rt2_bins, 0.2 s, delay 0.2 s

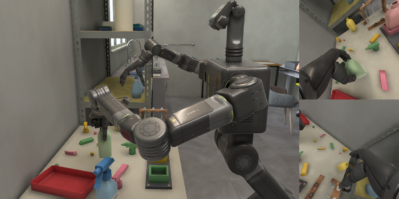R 428 -332 295, 0 0 -100, 100 0 0, 96, tips 15 -12 123, 21 106 124, 4 106 125, -13 107 122, -28 104 102. L 524 1 144, 0 0 -100, -26 96 0, 49, tips 15 -13 124, 24 -78 125, 6 -77 125, -9 -41 57, -21 -41 52. Base. Camera 309 974 564, 2 -96 -26, -100 -2 0

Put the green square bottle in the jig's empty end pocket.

0 128 128 128 128 128 128 0 128 128 128 128 128 128 128 128 128 128 128 128 128 128 128 126 132 130 128 127 126 164 128 128 128 128 128 128 128 128 128 128 128 128 128 128 128 128 128 128
